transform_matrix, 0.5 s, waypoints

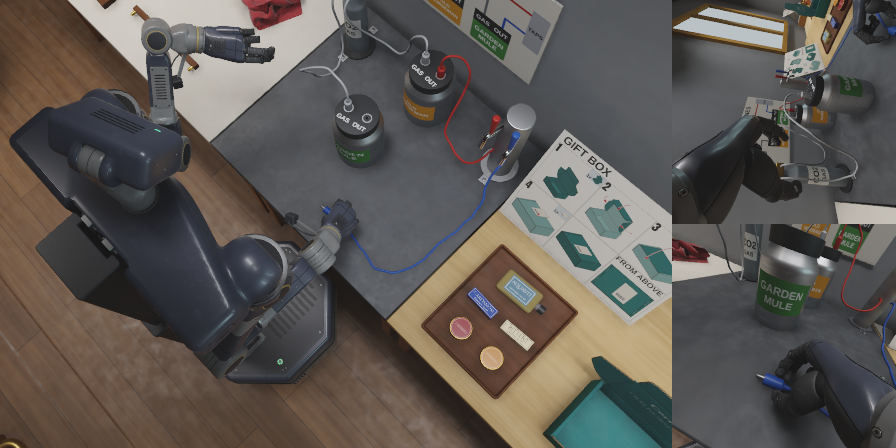R 330 -96 17, 6 36 -93, 99 7 9, 19, tips 15 28 124, 24 62 125, 6 62 125, -10 40 66, -22 39 60. L 449 252 293, 73 -4 -68, -23 93 -29, 63, tips 15 -8 124, 24 -85 126, 6 -86 125, -10 -40 66, -21 -39 59. Base. Camera 89 -535 1556, 14 26 -96, 71 -70 -8
right matrix: -0.096 0.993 0.062 0.330 0.931 0.068 0.360 -0.096 0.353 0.093 -0.931 0.017; gripper: 0.019; thumb: 0.015 0.028 0.124; index: 0.024 0.062 0.125; middle: 0.006 0.062 0.125; ring: -0.010 0.040 0.066; little: -0.022 0.039 0.060
left matrix: -0.647 -0.226 0.728 0.449 -0.369 0.929 -0.039 0.252 -0.667 -0.294 -0.685 0.293; gripper: 0.063; thumb: 0.015 -0.008 0.124; index: 0.024 -0.085 0.126; middle: 0.006 -0.086 0.125; ring: -0.010 -0.040 0.066; little: -0.021 -0.039 0.059
base: 0.000 0.000 0.000

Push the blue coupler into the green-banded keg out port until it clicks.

right matrix: -0.096 0.994 0.055 0.328 0.930 0.070 0.361 -0.095 0.355 0.086 -0.931 0.012; gripper: 0.015; index: 0.024 0.061 0.126; middle: 0.007 0.055 0.125; little: -0.021 0.039 0.060
left matrix: -0.659 -0.234 0.715 0.450 -0.373 0.927 -0.041 0.261 -0.653 -0.294 -0.698 0.290; gripper: 0.062; index: 0.024 -0.086 0.126; middle: 0.006 -0.085 0.125
